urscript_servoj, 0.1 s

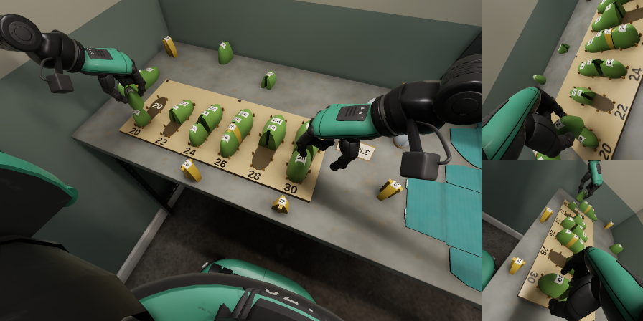R joints 86 52 -86 124 87 -53 -10, 381 -25 108, 0 0 -100, 18 98 0, 29, tips 15 16 124, 15 78 125, 6 44 74, -10 40 66, -21 39 60. L joints 51 109 -59 116 108 -33 -36, 422 439 110, 11 15 -98, -82 57 -1, 13, tips 15 -26 124, 16 -65 125, 7 -45 63, -10 -42 56, -22 -42 51. Torso joints 241. Base. Head 20 51. Camera 124 26 466, 48 22 -85, 34 -94 -4
servoj([1.5015, 0.9080, -1.5023, 2.1637, 1.5264, -0.9263, -0.1734]) # right
rq_move(178) # right
set_thumb([0.015, 0.016, 0.124]) # right
set_index([0.015, 0.078, 0.125]) # right
set_middle([0.006, 0.044, 0.074]) # right
set_ring([-0.010, 0.040, 0.066]) # right
set_little([-0.021, 0.039, 0.060]) # right
servoj([0.8826, 1.8967, -1.0382, 2.0233, 1.8841, -0.5810, -0.6218]) # left
rq_move(220) # left
set_thumb([0.015, -0.026, 0.124]) # left
set_index([0.016, -0.065, 0.125]) # left
set_middle([0.007, -0.045, 0.063]) # left
set_ring([-0.010, -0.042, 0.056]) # left
set_little([-0.022, -0.042, 0.051]) # left
set_torso([0.241])
set_base([0.000, 0.000, 0.0000])
set_head([0.3514, 0.8928])

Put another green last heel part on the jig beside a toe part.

rq_move(179) # right
set_thumb([0.015, 0.017, 0.124]) # right
set_index([0.015, 0.077, 0.125]) # right
set_ring([-0.010, 0.040, 0.065]) # right
set_little([-0.021, 0.039, 0.059]) # right
servoj([0.9404, 1.8515, -1.0687, 1.9832, 2.0293, -0.6701, -0.8982]) # left
rq_move(255) # left
set_thumb([0.017, -0.049, 0.117]) # left
set_index([0.018, -0.044, 0.118]) # left
set_ring([-0.011, -0.043, 0.055]) # left
set_little([-0.021, -0.041, 0.051]) # left
set_base([0.000, 0.000, 0.0001])
set_head([0.3506, 0.8905])
